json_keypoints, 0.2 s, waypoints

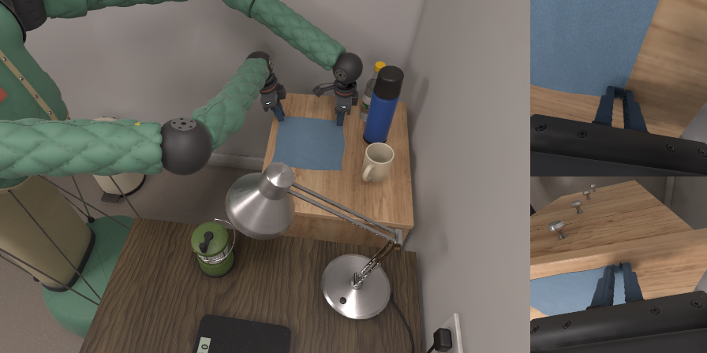R 715 394 775, 31 -2 -95, -4 100 -4, 15. L 914 400 773, 0 -3 -100, -4 100 -3, 15. Camera 863 -566 1736, -13 58 -80, 99 16 -5
{"right": {"points": [677.3, 397.1, 889.2, 715.5, 377.0, 775.9, 714.0, 411.7, 774.5]}, "left": {"points": [914.3, 404.5, 892.9, 913.7, 417.7, 772.4, 915.2, 382.9, 773.6]}}

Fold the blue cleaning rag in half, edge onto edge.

{"right": {"points": [678.0, 393.2, 886.5, 715.9, 376.5, 773.0, 714.7, 404.1, 772.0]}, "left": {"points": [913.7, 402.4, 890.0, 913.2, 412.0, 769.6, 914.4, 384.1, 770.6]}}
